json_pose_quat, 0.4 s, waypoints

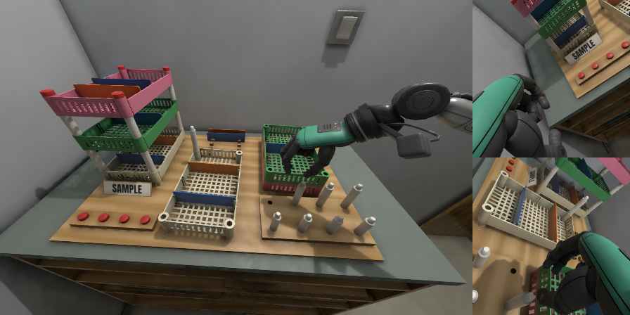R 404 -191 1028, 6 8 -99, 48 87 10, 28, tips 15 25 125, 24 68 125, 6 68 125, -10 40 66, -21 39 59. L 227 445 1112, 0 0 -100, -99 15 0, 19, tips 17 -23 107, 17 -71 107, 7 -44 74, -10 -40 66, -21 -39 60. Base. Camera 148 -9 1296, 76 -9 -64, -10 -99 1
{"right": {"position": [0.404, -0.191, 1.028], "rotation": [0.017, 0.247, 0.968, 0.047], "gripper": 0.028, "thumb": [0.015, 0.025, 0.125], "index": [0.024, 0.068, 0.125], "middle": [0.006, 0.068, 0.125], "ring": [-0.010, 0.040, 0.066], "little": [-0.021, 0.039, 0.059]}, "left": {"position": [0.227, 0.445, 1.112], "rotation": [0.000, 0.652, -0.758, 0.000], "gripper": 0.019, "thumb": [0.017, -0.023, 0.107], "index": [0.017, -0.071, 0.107], "middle": [0.007, -0.044, 0.074], "ring": [-0.010, -0.040, 0.066], "little": [-0.021, -0.039, 0.060]}, "base": [0.000, 0.000, 0.000]}

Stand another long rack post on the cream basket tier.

{"right": {"position": [0.390, -0.207, 1.017], "rotation": [0.010, 0.248, 0.968, 0.044], "gripper": 0.027, "thumb": [0.015, 0.025, 0.124]}, "left": {"rotation": [0.000, 0.653, -0.758, -0.001], "index": [0.017, -0.071, 0.108], "middle": [0.006, -0.044, 0.074]}}
